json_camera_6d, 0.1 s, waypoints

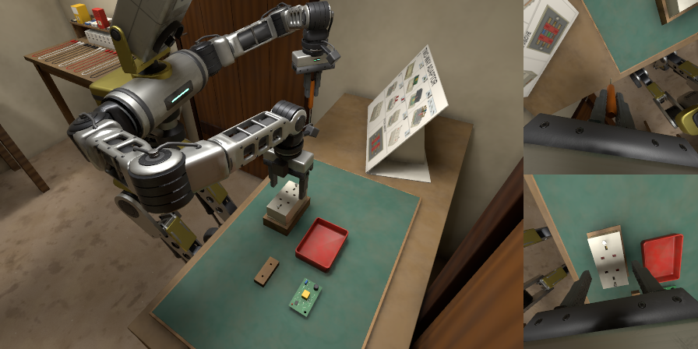R 67 34 761, 6 73 68, 83 35 -44, 72. L 148 -246 886, 5 73 69, -97 20 -14, 15. Base. Camera 668, -5 -73 -68
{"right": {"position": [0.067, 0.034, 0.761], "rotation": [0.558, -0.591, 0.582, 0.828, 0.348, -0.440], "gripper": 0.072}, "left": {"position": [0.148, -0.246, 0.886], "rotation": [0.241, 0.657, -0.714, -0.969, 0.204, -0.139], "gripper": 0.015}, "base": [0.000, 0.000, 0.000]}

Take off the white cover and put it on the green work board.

{"right": {"position": [0.067, 0.036, 0.764], "rotation": [0.557, -0.592, 0.582, 0.828, 0.348, -0.439], "gripper": 0.072}, "left": {"position": [0.148, -0.245, 0.885], "rotation": [0.251, 0.654, -0.714, -0.967, 0.210, -0.147], "gripper": 0.000}, "base": [0.000, 0.000, 0.000]}
